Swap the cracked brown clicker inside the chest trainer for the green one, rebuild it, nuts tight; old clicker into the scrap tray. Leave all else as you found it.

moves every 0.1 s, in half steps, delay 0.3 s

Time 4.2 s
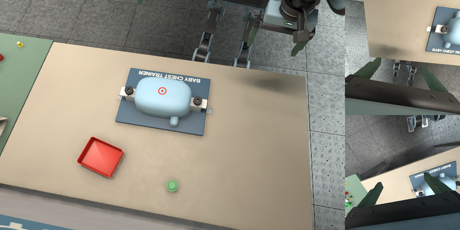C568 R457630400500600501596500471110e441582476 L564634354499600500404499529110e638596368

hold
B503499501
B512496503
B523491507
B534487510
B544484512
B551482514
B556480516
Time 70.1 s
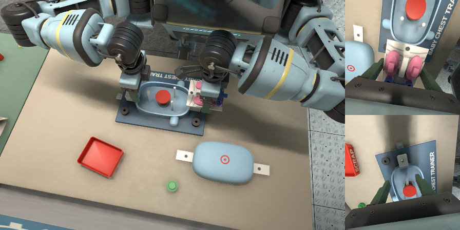C568 R474663339500600500517500598067e401619361 L525662331500600500517500599090e598617308

R524528500 L534498495
L512498497
R500504500
hold
R500500500
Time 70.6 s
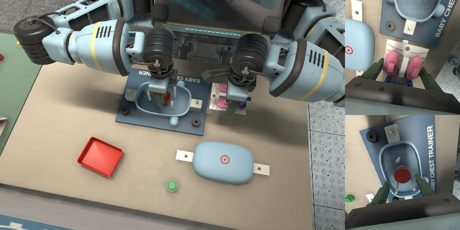C568 R487668339500600500517500598067e411618350 L538662329500600500517500599090e612618311

hold
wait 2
R498516500
R498534500
R498538500
R500532500
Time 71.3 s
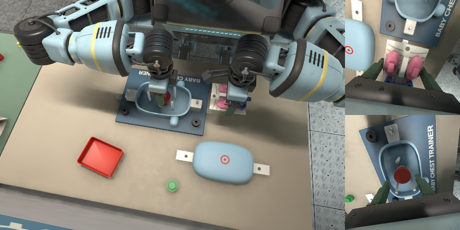C568 R487669339500600500517500598067e411619350 L538662329500600500517500599090e612618311

R500518500
hold
R500500500
hold
R500500500500500500481
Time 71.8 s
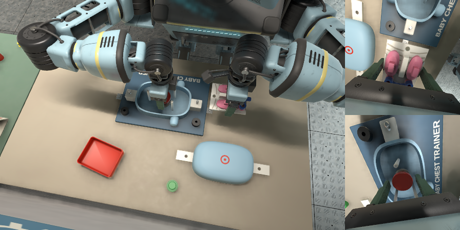C568 R486676339500600500517500598067e410623350 L538662329500600500517500599090e612618311

hold
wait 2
R500496500
R500476500
R494454499
R471444494e478470528
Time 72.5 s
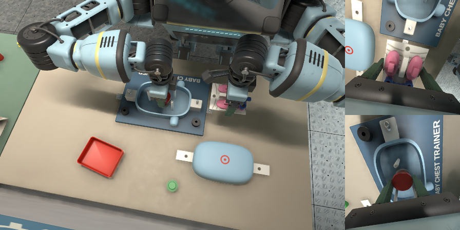C568 R486676339500600500517500598050e410623350 L538662329500600500517500599090e612618311

R445446489e462474547
R422466483
R410488478
R404500478
R404500478
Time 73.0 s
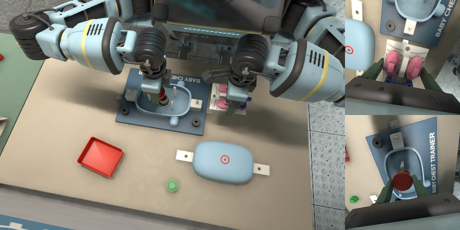C568 R478664336500600500517500598050e403618359 L538662329500600500517500599090e612618311

R404500478
R404500478
R406502478e475510556
R410510480
R424534483
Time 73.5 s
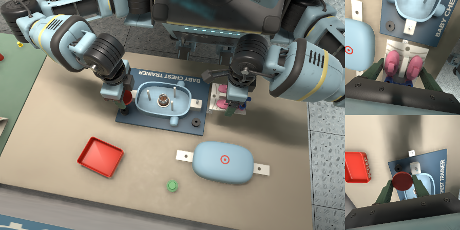C568 R452663330501600500517500599050e390625377 L538662329500600500517500599090e612618311

R444562485
R469576491
R492576497
R500562500
R500548500
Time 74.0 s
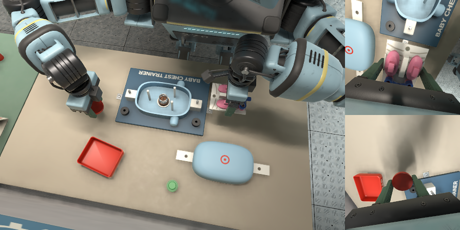C568 R432673325501600500517500598050e386630387 L538662329500600500517500599090e612618311

R500530500
R502516500
R502506500
hold
hold
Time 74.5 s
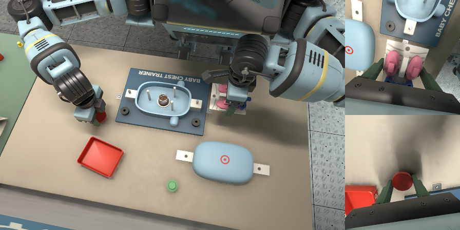C568 R431687325500600500517500598050e386634388 L538662328500600500517500599090e612618311

R500502500500500500510
R500500500
hold
R500494502
R500474502e502486498
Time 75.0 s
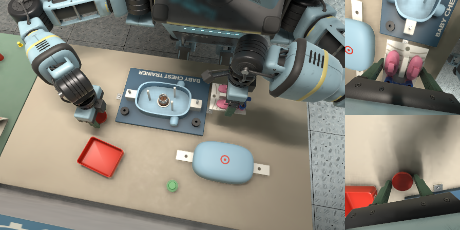C568 R431687325500600499517501598060e386634388 L538662329500600500517500599090e612618311

R502450500e502478496
R506424501e505474490
R514410505e505472486
R543424510e512474473
R574452518e516478458
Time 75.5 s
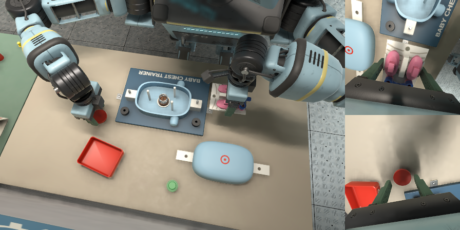C568 R432677325500600499517501598060e386630387 L538662329500600500517500599090e612618311

R592478520e522476450
R598492522
R603500525
R602500523
R602502523
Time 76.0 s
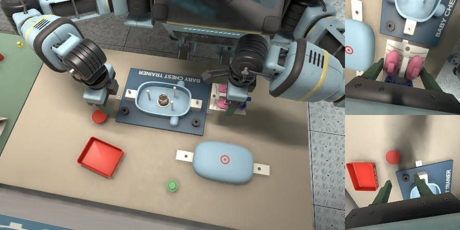C568 R451665330500600499517501598060e391624376 L538662329500600500517500599090e612618311

R602504523e552480427
R596516522e558482431
R584532521e557496437
R553550513e536518457
R522560504e512530479
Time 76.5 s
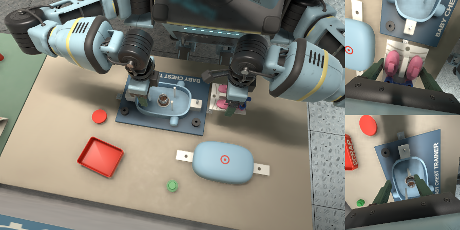C568 R479666337499600499517501598060e405619356 L538662329500600500517500599090e612618311

R506552501e499526494
R500534500
R500516500
hold
hold
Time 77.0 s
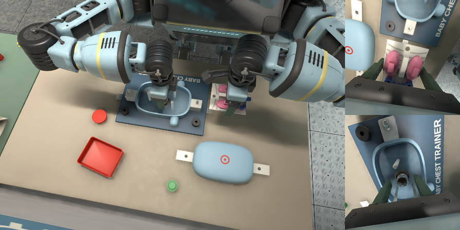C568 R486679339500600500517500598060e410624349 L538662329500600500517500599090e612618311

R500498498500500500466
hold
R500500500
hold
hold
hold
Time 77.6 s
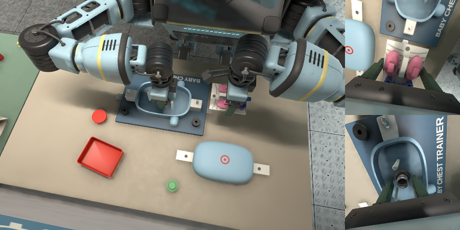C568 R487679338500600500517500598034e410624349 L538662329500600500517500599090e612618311

R500496500
R500472500
R496446500
R476430506
R451428510
R423454515
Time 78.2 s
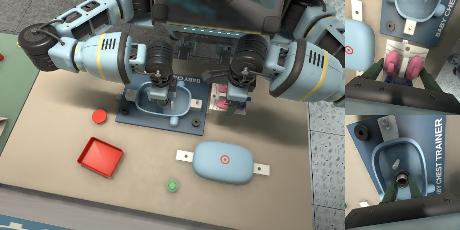C568 R486675338500600500517500598030e410621350 L538662328500600500517500599090e612618311

R403486518e428512591
R393498519e427522605
R393500519e437526608
R393502519e451526609
R395504521e461524610
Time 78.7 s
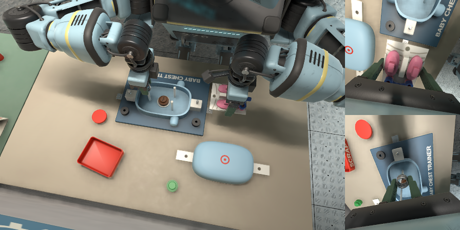C568 R468663342500600500517500598030e394621371 L538662328500600500517500599090e612618311

R403522518
R417544515
R451570508
R480584502
R496576500 L502500500
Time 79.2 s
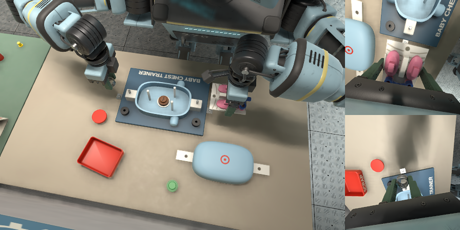C568 R440667347501600500517500598030e384629400 L538662329500600500517500599090e612618311

R500558500
R502536500
R500520500
hold
R500504500
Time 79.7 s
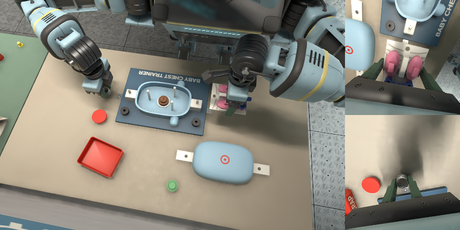C568 R435685348500600500517500598030e383634404 L538662329500600500517500599090e612618311

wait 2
R500504500500500500519
R500502500
hold
R500498500
R500478500
R502452500
R506424499
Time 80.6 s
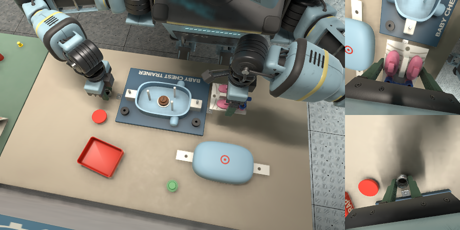C568 R435686348500600500517500598038e383634405 L538662329500600500517500599090e612618311

R514410499
R541424492e507468447 Le500502500
R571450486e517464418
R591476482e525470399
R599492481e535476393
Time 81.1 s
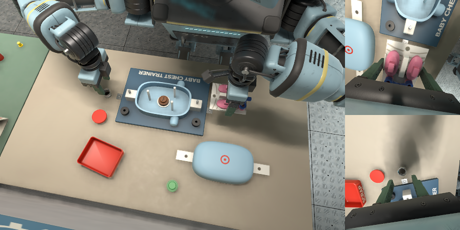C568 R438669347500600499517501598049e383631402 L538662329500600500517500599090e612618311

R601498481e543474394
R601502481e555476395
R601502481e564474400
R599506481
R587528484
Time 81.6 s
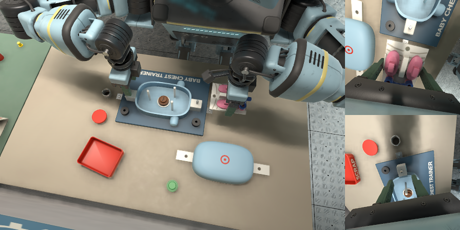C568 R466665342499600500517500598049e395621369 L538662329500600500517500599090e612618311

R567552488
R538564493
R512564497
R500550500
R498532500
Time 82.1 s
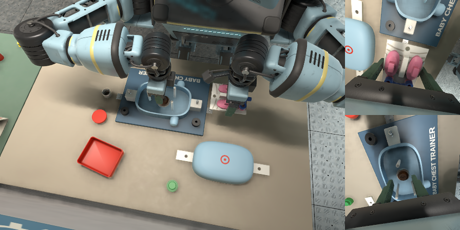C568 R486674338499600500517500598049e410622350 L538662329500600500517500599090e612618311

R500516500
hold
hold
hold
R500500500500500500483
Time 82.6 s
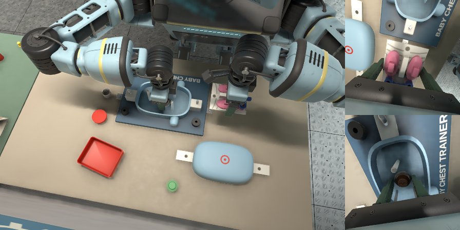C568 R487682338500600500517500598049e410627349 L538662329500600500517500599090e612618311

hold
hold
hold
R500486500
R500460500e498470504
R496432496
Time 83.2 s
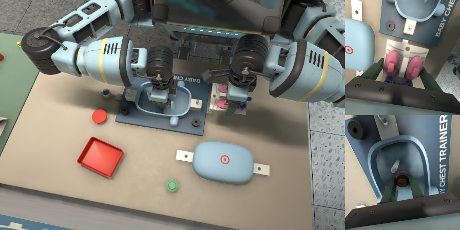C568 R487682338500600500517500598034e410627349 L538662329500600500517500599090e612618311

R489414491
R470424473
R445454447
R430484432
R425496428e472512529
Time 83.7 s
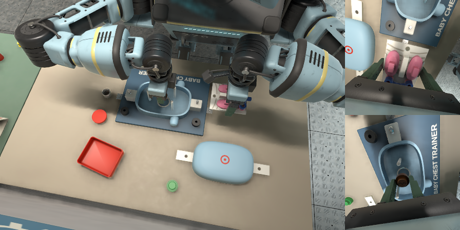C568 R485667337500600499517501599034e409618352 L538662329500600500517500599090e612618311

R425500426e478508524
R425500426e483510518
R425500426e487510513
R425502426e494510505
R425502426e500508498
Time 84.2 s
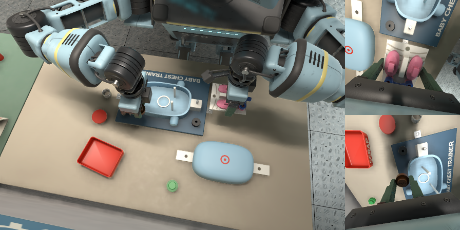C568 R466663317500600500517500598034e402621359 L538662329500600500517500599090e612618311

R425500426e505500494
R430512430
R436530435
R454548452
R478558476
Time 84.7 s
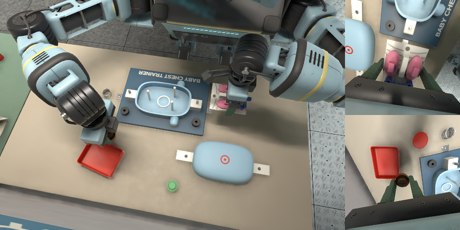C568 R445663297501600500517500598034e402623359 L538662329500600500517500599090e612618311

R495548492
R500524500
hold
hold
hold
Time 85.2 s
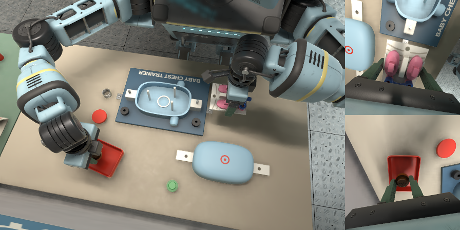C568 R437675289500600500517500598034e402628357 L538662329500600500517500599090e612618311

R500520498
R500540498
R500544500
R500536500
R500524500e498504502
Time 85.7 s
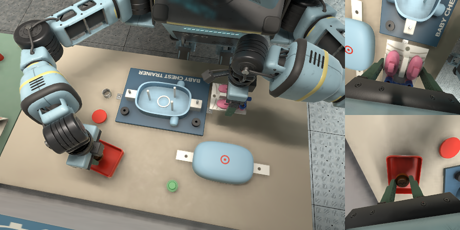C568 R437679289500600499517501598034e402630357 L538662329500600500517500599090e612618311

R500516500
R502506500
hold
hold
hold
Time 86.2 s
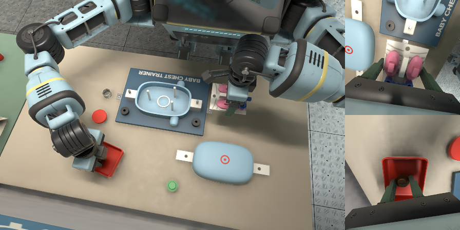C568 R437686289500600499517501598034e402632358 L538662329500600500517500599090e612618311

R500500500502500500518
R500498500
hold
R500494500
R502474500
R510454497
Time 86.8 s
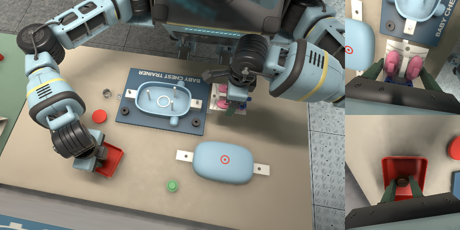C568 R437685289500600500517500598034e402632357 L538662329500600500517500599090e612618311

R541452484
R572466472
R591482464e557482445
R597494461
R599498463
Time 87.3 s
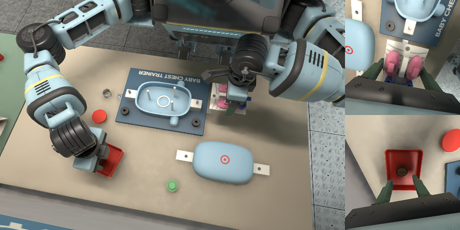C568 R445676286500600500517500598052e407629352 L538662329500600500517500599090e612618311

R599502463
R597500461
R597500461498500500500e585490456
R597498463
R591500466 L500498500
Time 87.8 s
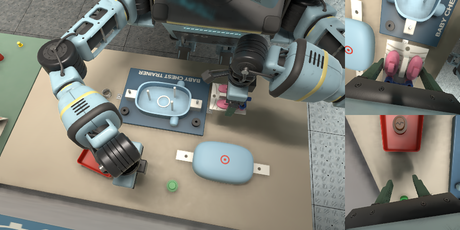C568 R473675275500600501517499598052e428627337 L538662329500600500517500599090e612618311

R570514474
R543526482
R519520490
hold
hold
